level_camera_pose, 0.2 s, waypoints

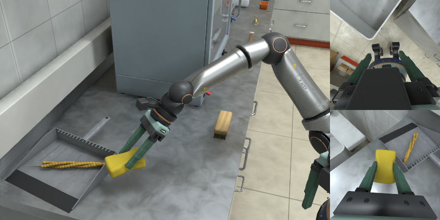R -102 642 724, -63 72 -28, -40 1 92, 43. L 300 540 438, 0 100 0, -46 0 89, 80. Camera 736, 0 56 83, 100 0 0
R474661431437572472460501592043 L575635359500600500454500589080

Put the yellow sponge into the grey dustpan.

R460661431433571478470501595042
